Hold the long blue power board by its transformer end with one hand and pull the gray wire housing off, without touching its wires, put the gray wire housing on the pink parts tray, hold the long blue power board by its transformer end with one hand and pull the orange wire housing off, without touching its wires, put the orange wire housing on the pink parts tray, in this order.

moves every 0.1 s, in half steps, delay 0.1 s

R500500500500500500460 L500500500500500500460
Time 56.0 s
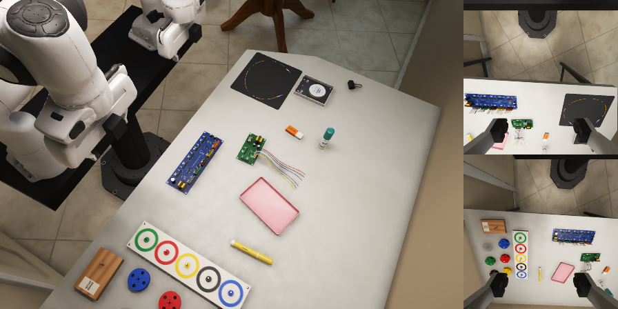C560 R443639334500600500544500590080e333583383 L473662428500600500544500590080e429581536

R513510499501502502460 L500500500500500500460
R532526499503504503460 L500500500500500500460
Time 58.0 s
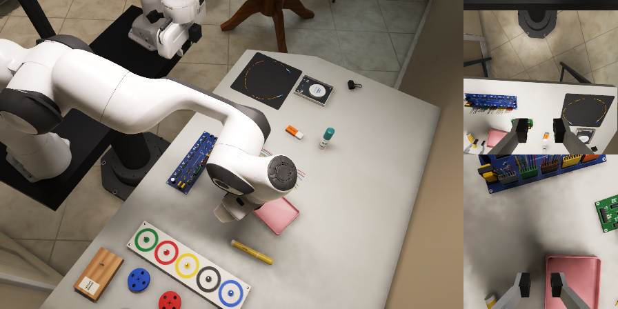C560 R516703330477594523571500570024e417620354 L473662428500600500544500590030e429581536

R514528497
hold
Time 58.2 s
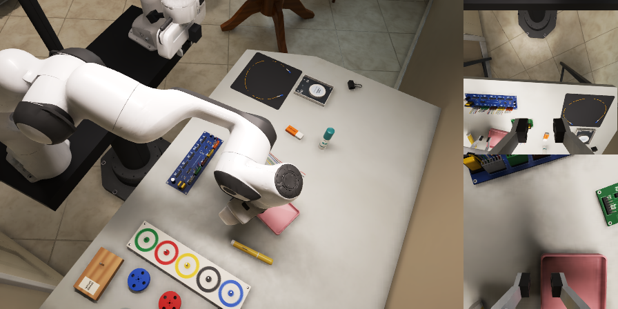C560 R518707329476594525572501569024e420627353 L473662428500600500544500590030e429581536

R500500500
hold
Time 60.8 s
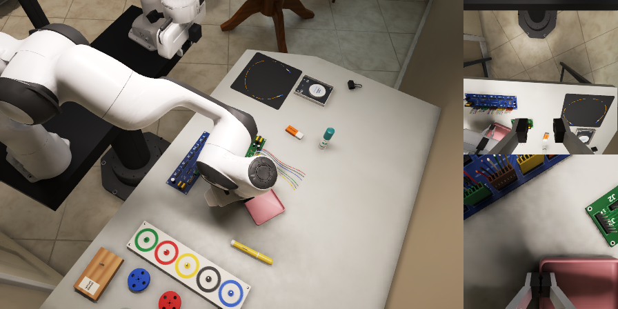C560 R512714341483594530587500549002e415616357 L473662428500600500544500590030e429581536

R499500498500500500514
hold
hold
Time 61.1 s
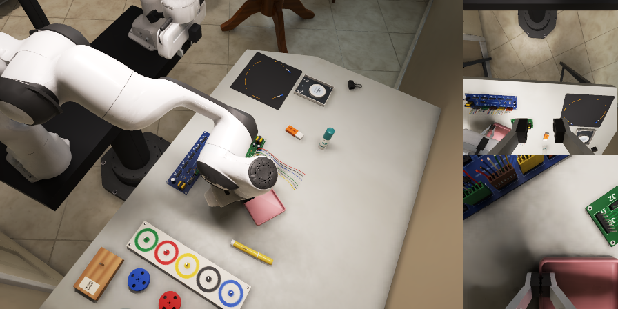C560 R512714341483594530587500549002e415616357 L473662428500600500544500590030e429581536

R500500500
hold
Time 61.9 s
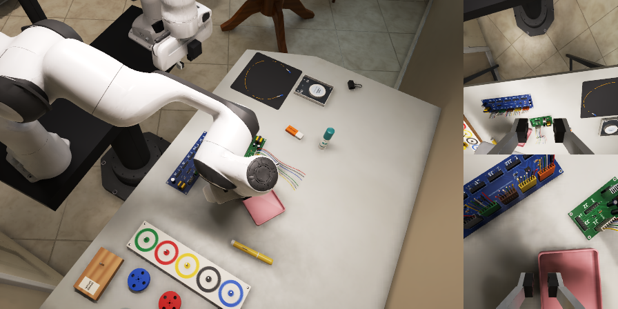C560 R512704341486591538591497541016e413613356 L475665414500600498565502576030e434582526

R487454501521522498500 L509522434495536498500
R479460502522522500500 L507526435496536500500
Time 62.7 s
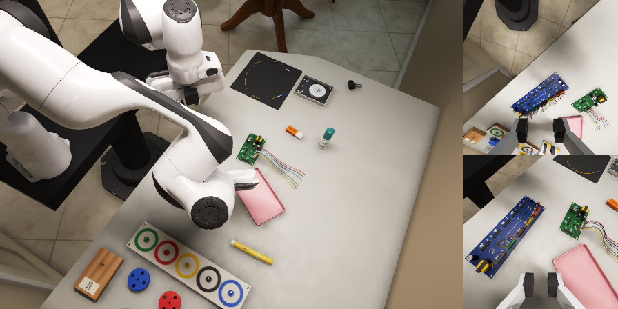C560 R500692341504576564599490506016e399601353 L478676387499600493595503532030e445591501

R457508499520522501500 L508538443495534498500
R455510496520522501500 L508538441495536498500
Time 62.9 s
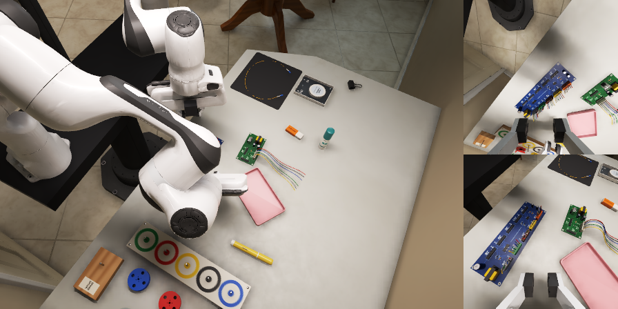C560 R494693341512570570599489494016e395598353 L479681379498600491599503515030e448595496

R457512495520524501500 L508540441496536500500
R459512499520524501500 L508540443496536500500
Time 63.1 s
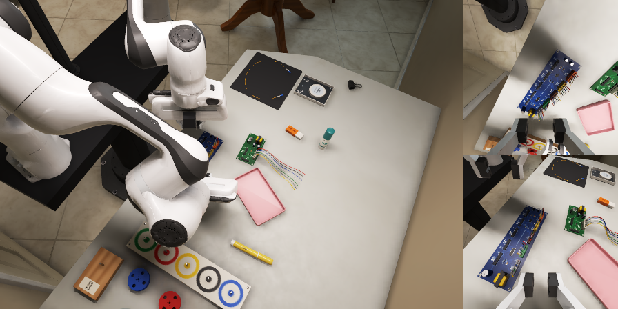C560 R489694340519565574598490484016e392596353 L480685372497599490600503500030e451600490

R461516498522522500500 L507542446493536498500
R459518494521522498500 L507544446493534498500
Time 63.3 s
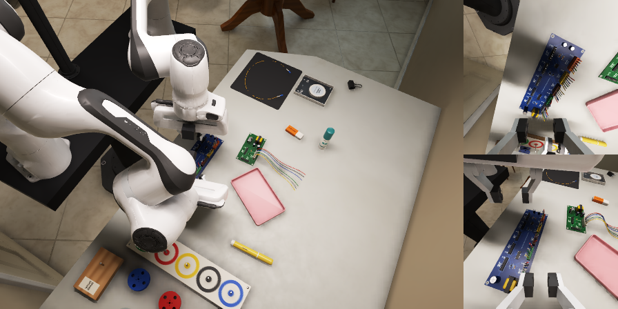C560 R485695340526559577596492474016e390595352 L481690366496599489599503486030e453605485

R460518496520522501500 L507544446496534500500
R460518496520522501500 L505546447496536500500
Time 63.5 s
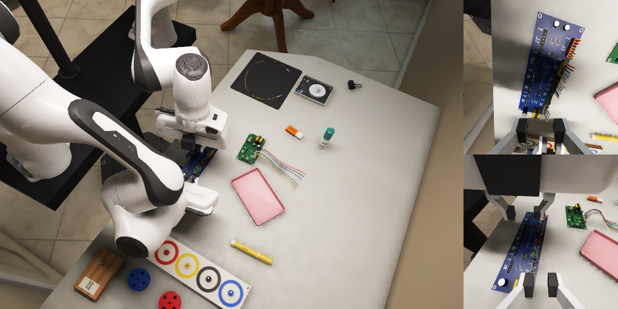C560 R480697340533552579593494465016e388594352 L481695360494599488596502472030e456611480

R465518498519520499500 L507540452495532498500
R469516497515518501500 L505534462495524498500
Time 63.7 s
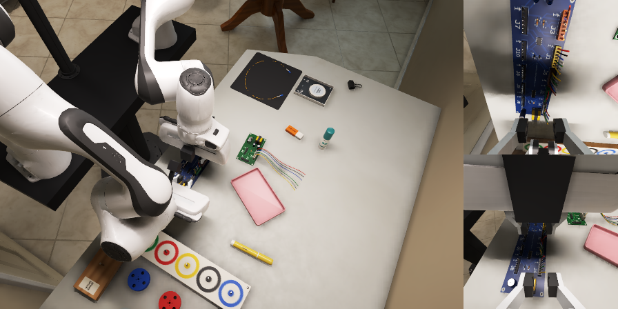C560 R476700340540546579590497457016e386593351 L482700354493599488591502459030e458619475

R480510499511512500500 L501520476496516500500
R491504499 L501510491
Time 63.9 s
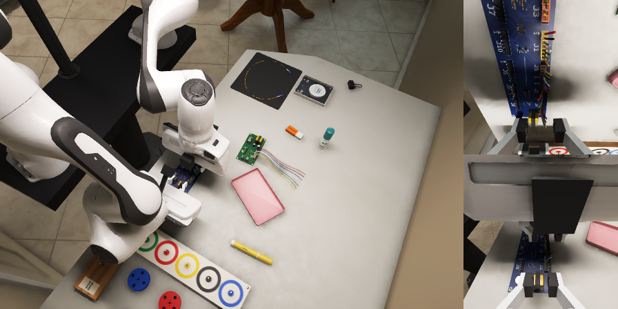C560 R473701339545542579587499451016e385593351 L483703351492599487587500451030e459625472

hold
hold
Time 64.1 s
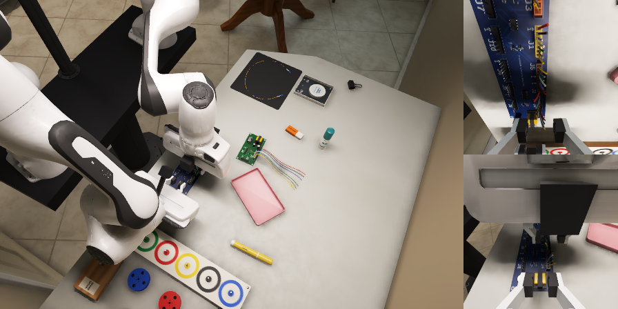C560 R472701339546541579587500450016e384593350 L483703350492599487587500450030e459626471

hold
R502510506 L496514495
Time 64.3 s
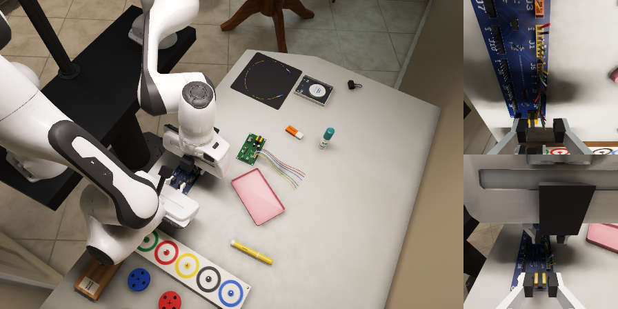C560 R472701339546541579587500450016e384593350 L483703350492599486587500450030e459626471

R504522511 L491528488
R504530511 L487542483
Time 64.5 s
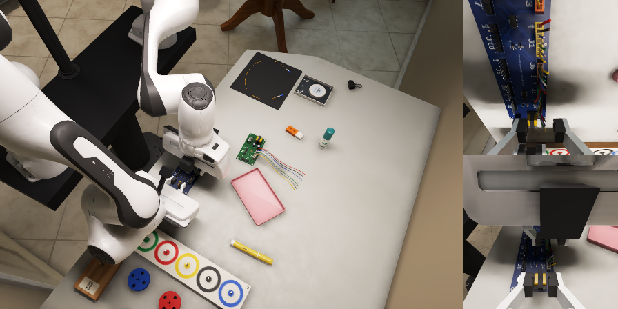C560 R472703340545541579587500450016e385593350 L482705349492599486587500450030e459627471

R503528507 L491540482
R502522506 L493532488
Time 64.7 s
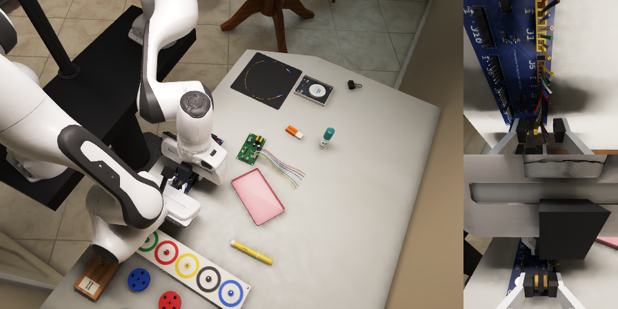C560 R473706341545541579587500450016e387594349 L481710347492599487587500450030e459631469

R501516502 L495522493
R500508500 L499508496
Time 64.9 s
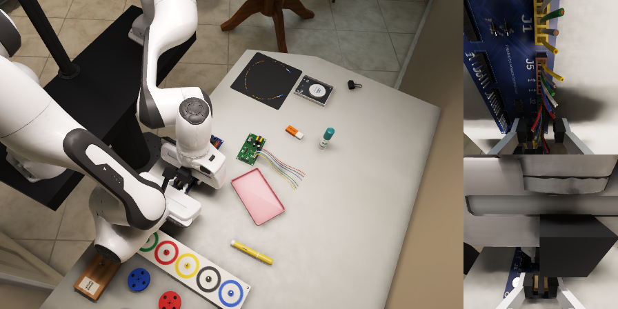C560 R473708342545541579587500450016e388596348 L480713346492599487587500450030e459634467

hold
hold
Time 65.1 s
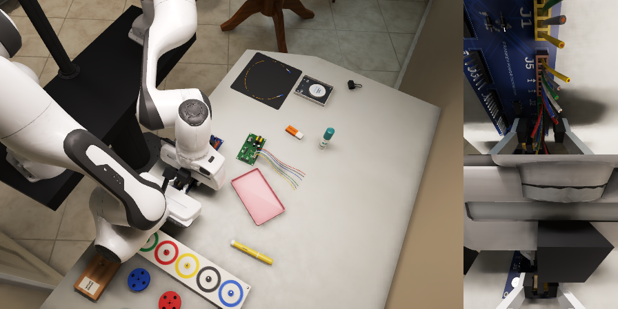C560 R473708341545541579587499450016e388596348 L480714346492599486587500450030e458635467

L500500500
R499506498501500502484 L500500500500500500470
hold
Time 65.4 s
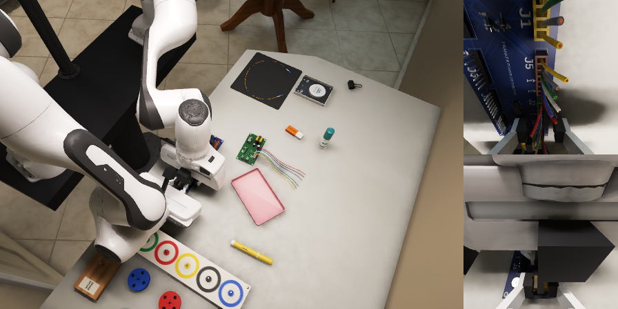C560 R473708341545541579587499450016e388596348 L480714346492599486587500450030e458635467

R498506501
hold
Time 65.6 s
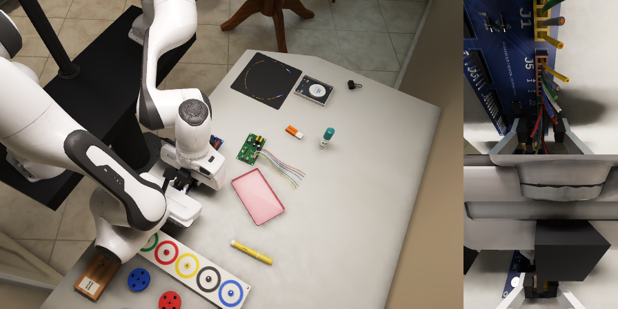C560 R473708341545541579587500450016e388596348 L480714346492599486587500450030e458635467

R498506501
hold
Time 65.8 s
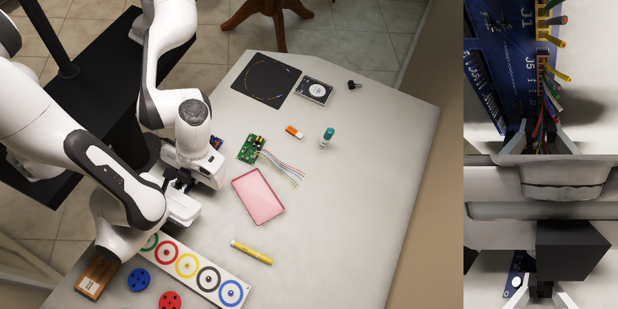C560 R473708341545541579587500450007e388596348 L480714346492599486587500450013e458635467

L499500498502500499500
R501510502 L500498500507500495500
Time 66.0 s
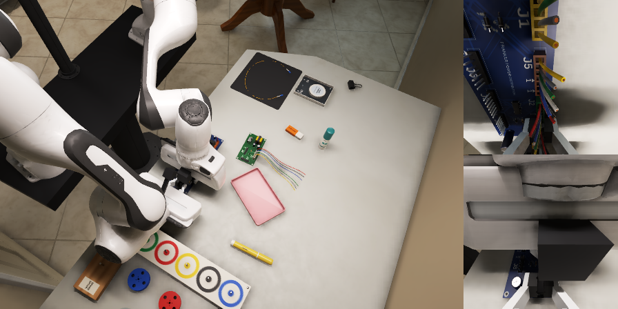C560 R473708341545541579587500450007e388596348 L480714346492599486587500450007e458635467

R502514506 L500496500510500494500
R502514506498500501500 L499494498495500504500
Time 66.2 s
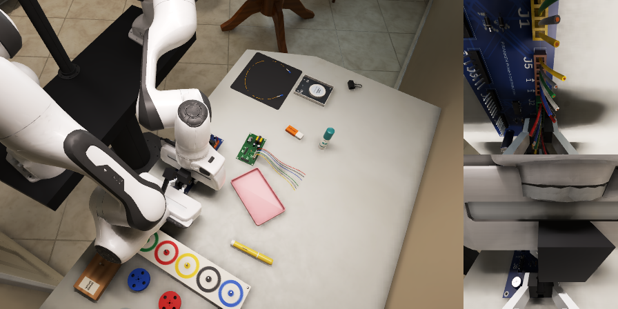C560 R473708341545541579587500450007e388596348 L480714346494599489587500451007e458636466

L499490498481500512500
L499494498496500501500
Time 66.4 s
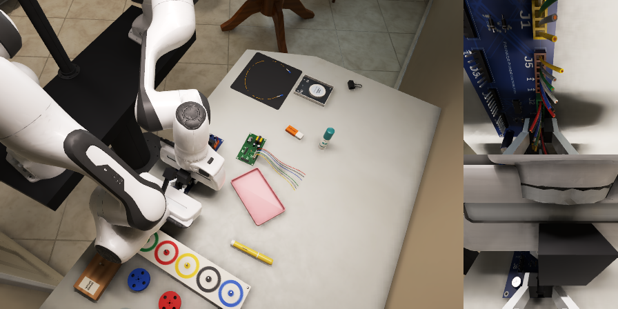C560 R473708341545541579587500450007e389596348 L480714346493599488587500451007e458636466

L497496497515502490500
L494492496502502499500
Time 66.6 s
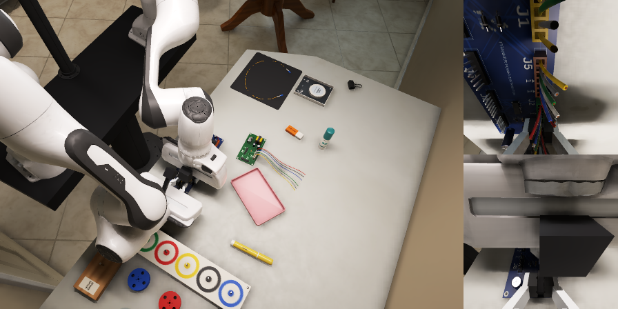C560 R474708342545541579587500450007e388596348 L480714346491599486587500451007e459634467

R500514504 L497490497482500509500
L497492499496500501500
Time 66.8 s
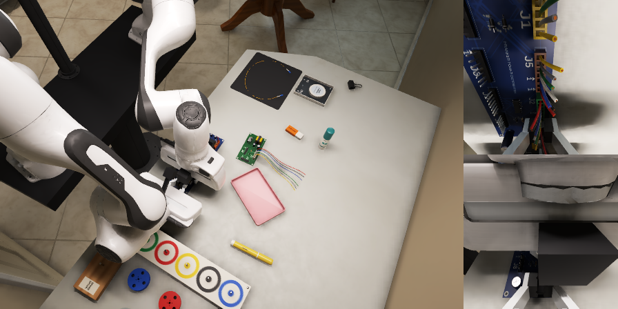C560 R474708342545541579587500451007e389596348 L480713346493599488587500450007e458636466

R499514503 L495494498516500492500
L496492495502500499500
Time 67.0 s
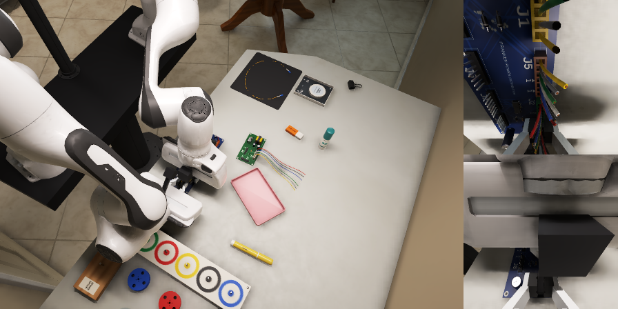C560 R474708342545541579587500450007e388596348 L480713346492599486587500450007e459634467

L497490497482500509500
L497492499496500501500
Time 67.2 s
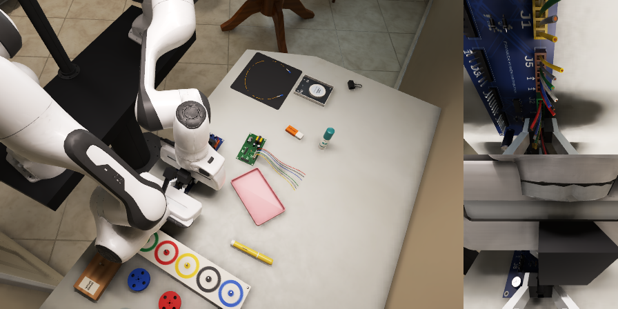C560 R474708342545541579587500451007e389596348 L480713346493599488587500451007e458636466

R500514504 L497494497516500492500
L494492496502502499500
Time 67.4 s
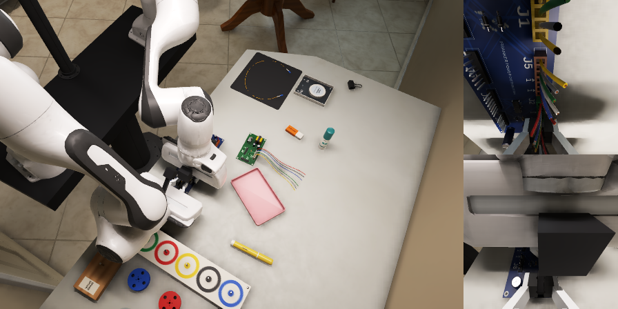C560 R474708342545541579587500451007e388596348 L480713346492599485587500451007e459634467

R500514504 L497490497482500509500
L497492499497500503500
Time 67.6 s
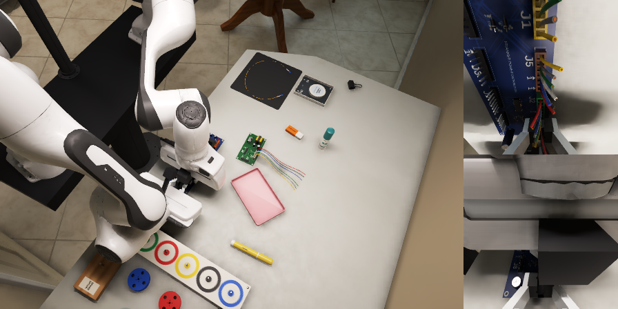C560 R473708342545541579587500450007e389596348 L480713346494599490587500450007e458635466

R500514504 L497494497516500492500
L496492495504500499500
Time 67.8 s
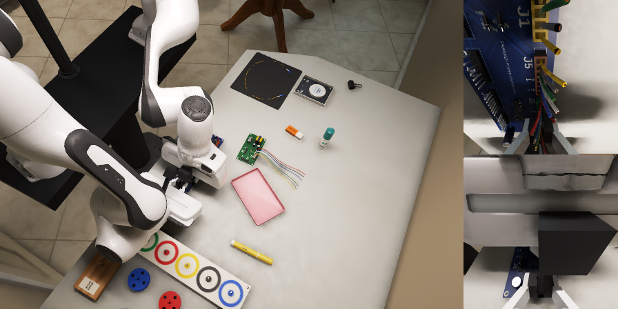C560 R474708342545541579587500450007e388596348 L480713346491599485587500450007e459634467

R500514504 L497490497484500508500
L497492499494500502500
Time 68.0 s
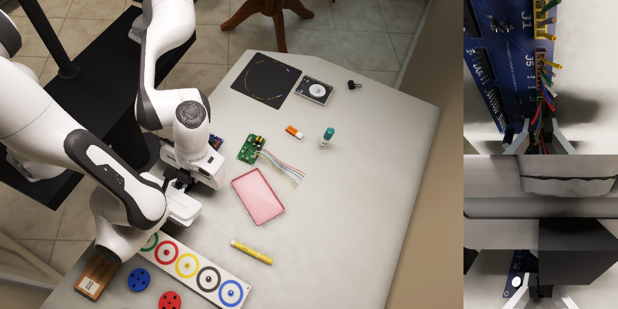C560 R473708342545541579587500450007e389596348 L480713346493599489587500450007e458636466

R500514504 L497496499514500492500
L497500497504500499500
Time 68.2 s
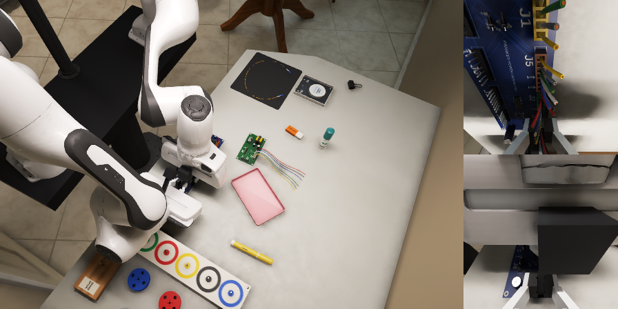C560 R473708342545541579587500450007e388596348 L480712346492598485587500450007e459633467

L506502504486500508500
L509496507491500505500
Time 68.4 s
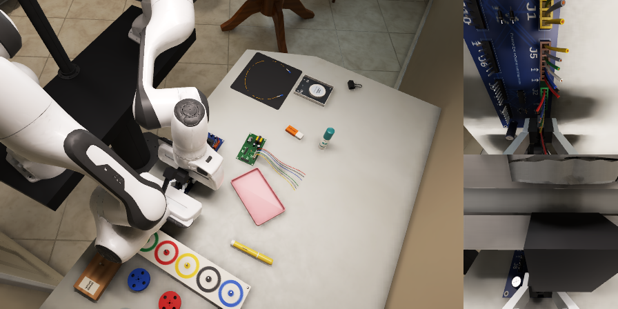C560 R473708342545541579587500450007e389596348 L479711345493599487587500450007e458635466

R500514504 L504498505506500498500
L501502502509500496500
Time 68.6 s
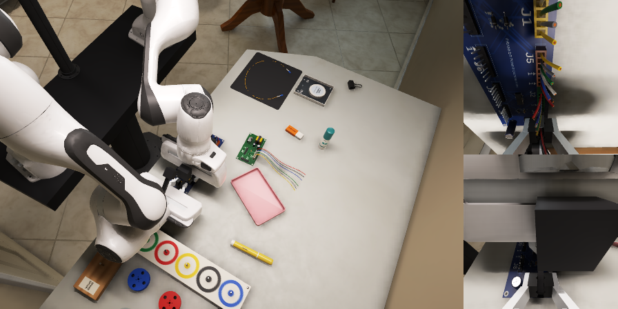C560 R474708342545541579587500451007e388596348 L480710346491598483587499450007e459632468

R500514504
L503502501
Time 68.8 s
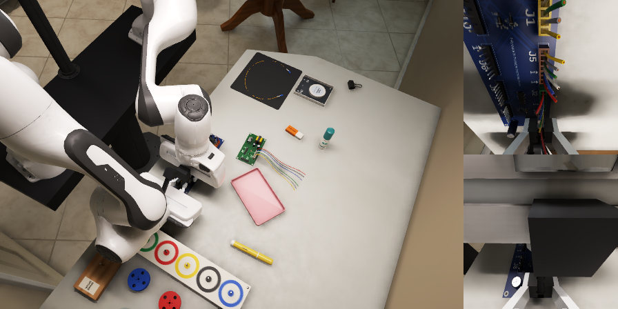C560 R474708342545541579587500450007e389596348 L480710346492599486587500450007e459633467

hold
hold
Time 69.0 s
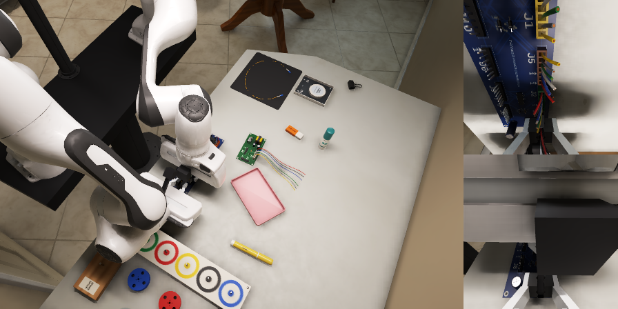C560 R474708342545541579587500451007e389596348 L480711346492599487587500450007e459633467

hold
L502502499
hold
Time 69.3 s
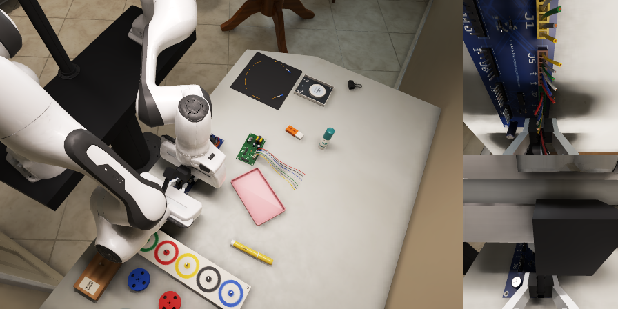C560 R474708342545541579587500451007e389596348 L480711346492599487587500450007e459633467

hold
hold
R499510503500500500510 L511496496
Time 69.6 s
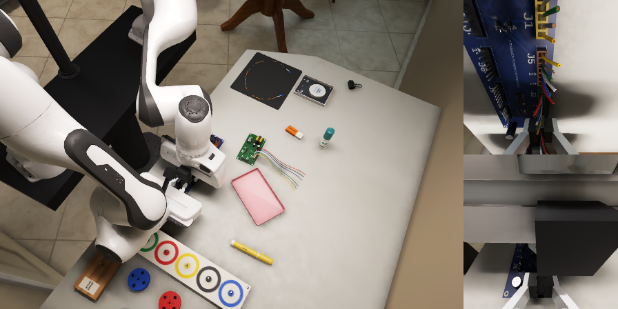C560 R474708342545541579587500451007e389596348 L480711346492599487587500450007e459633467

R500504500500500500509 L520490490500498500500
R500502500 L528486485498490501500
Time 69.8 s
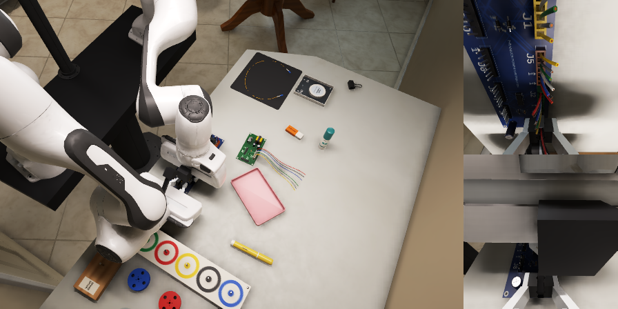C560 R474708342545541579587499451007e389596348 L481710346492599486587500450007e459634467

R500498500 L534482483494480500500
L542484482491472499500
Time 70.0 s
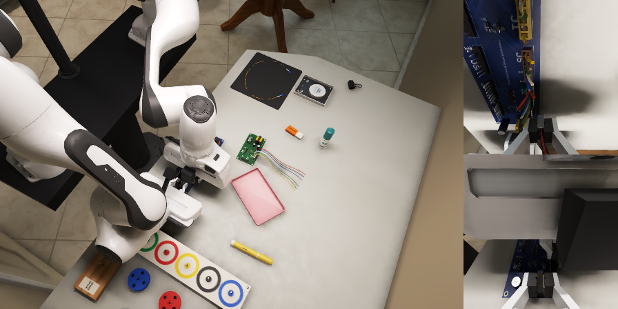C560 R474708342545541579587500451016e388596348 L484709344492599486588500453007e459637466

R499496498 L547484484489468498500
R499492496 L550490485489466498500
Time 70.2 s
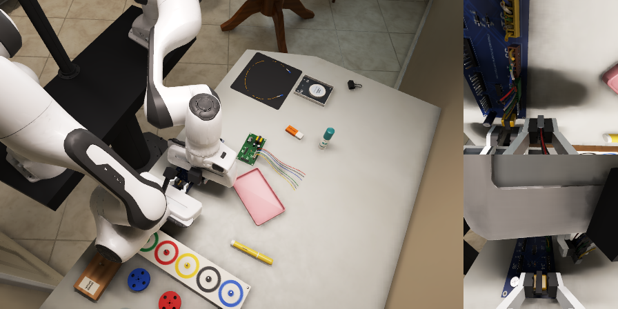C560 R474708342545541579587500451016e388596348 L489707342494598482593499463007e460638466

R496488495 L553494488489464500500
R493482494497498499500 L552500491489464500500
